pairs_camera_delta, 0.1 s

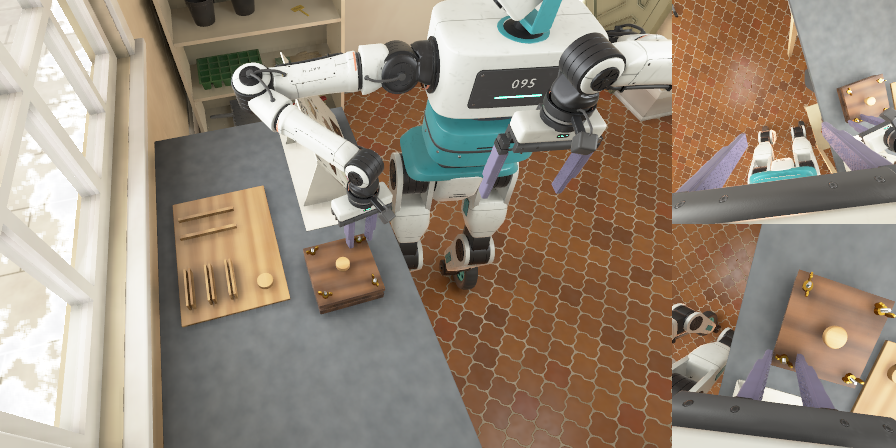R 58 36 1044, 0 56 83, -91 35 -23, 40. L 342 -68 773, 1 56 83, -100 7 -4, 128. Base. Camera 1769, -1 -56 -83

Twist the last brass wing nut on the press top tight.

R: position x=+0 y=+0 z=+0 rotation rx=-0.1 ry=-14.2 rz=-21.7 | base forward=+0 left=+0 turn_left=+0.0
